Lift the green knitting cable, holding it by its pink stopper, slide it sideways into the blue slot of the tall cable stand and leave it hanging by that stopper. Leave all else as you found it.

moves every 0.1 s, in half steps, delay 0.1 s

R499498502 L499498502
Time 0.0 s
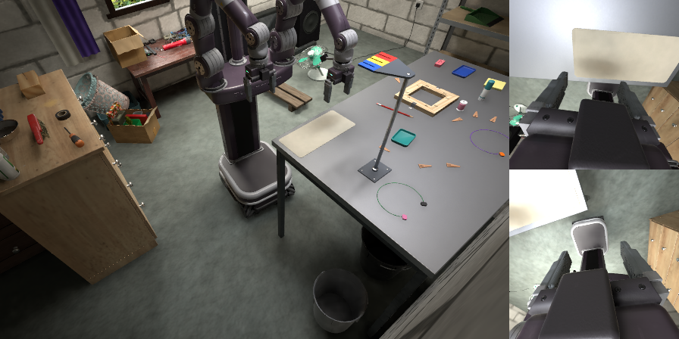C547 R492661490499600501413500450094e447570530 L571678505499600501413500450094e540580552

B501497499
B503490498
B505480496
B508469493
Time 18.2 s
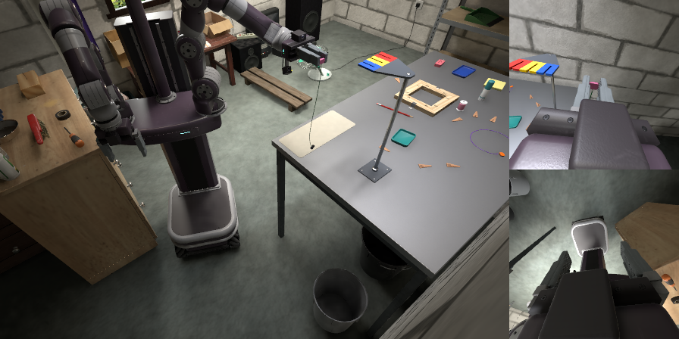C547 R383661413500600501402500482094e354569465 L539604444557500418418499443018e447568493

hold
hold
hold
hold
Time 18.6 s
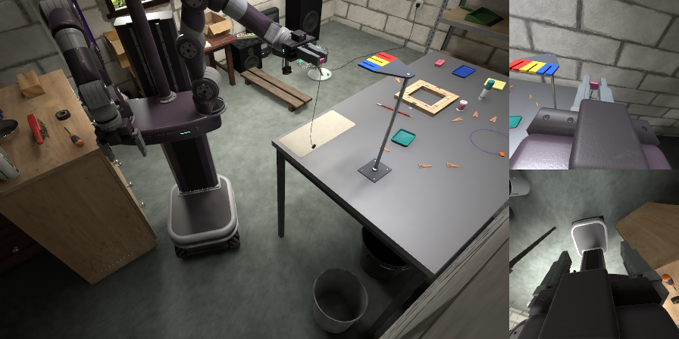C547 R383661413500600501402500482094e354569465 L539604444557500418418499443018e447568493

hold
hold
hold
hold
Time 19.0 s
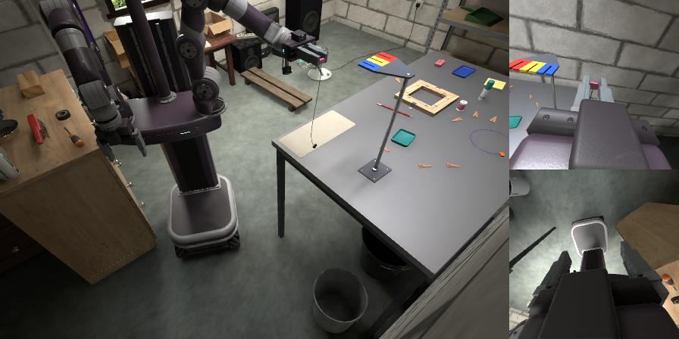C547 R383661413500600501402500482094e354569465 L539604444557500418418499443018e447568493

hold
hold
hold
hold
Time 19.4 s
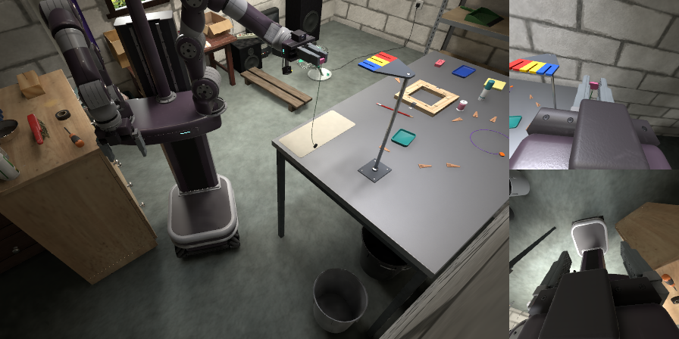C547 R383661413500600501402500482094e354569465 L539604444557500418418499443018e447568493

hold
hold
hold
hold
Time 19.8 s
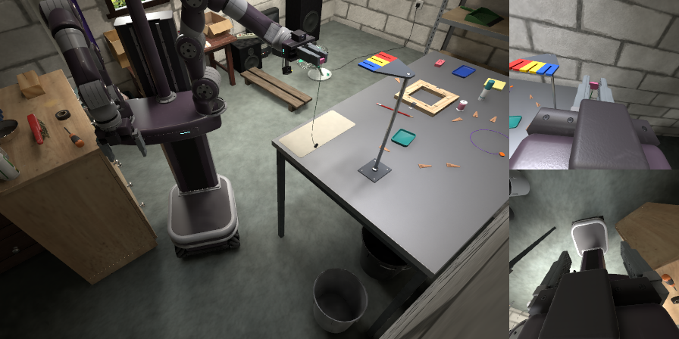C547 R383661413500600501402500482094e354569465 L539604444557500418418499443018e447568493

hold
hold
hold
hold
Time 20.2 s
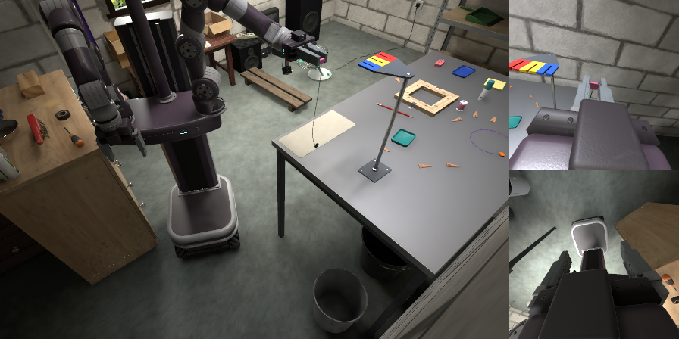C547 R383661413500600501402500482094e354569465 L539604444557500418418499443018e447568493

hold
hold
hold
hold
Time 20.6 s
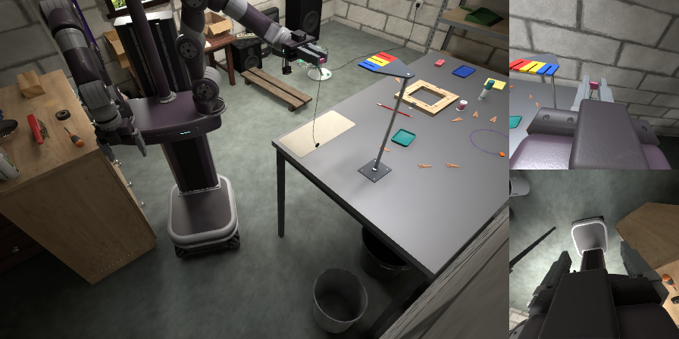C547 R383661413500600501402500482094e354569465 L539604444557500418418499443018e447568493

hold
hold
hold
hold
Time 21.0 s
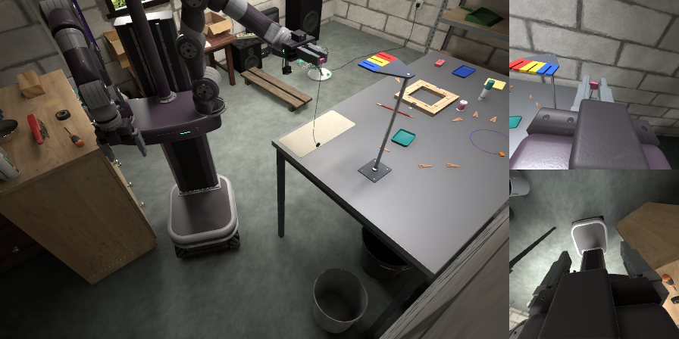C547 R383661413500600501402500482094e354569465 L539604444557500418418499443018e447568493

hold
L516498513
L537498524
L558500536500498500500
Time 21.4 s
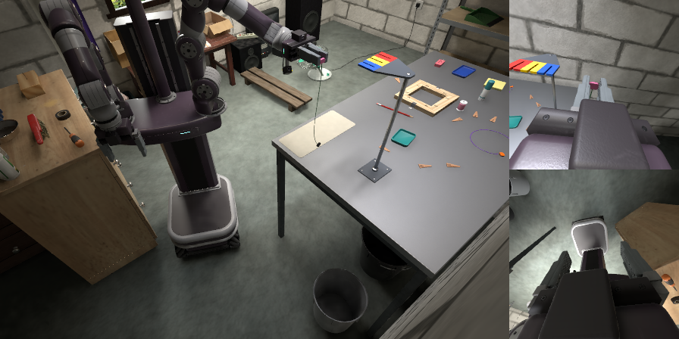C547 R382661413500600501402500482094e354569465 L541604445557500418418500443018e449569493

L572502543
L574500544500496500500
L571500542
L557500530500494500500
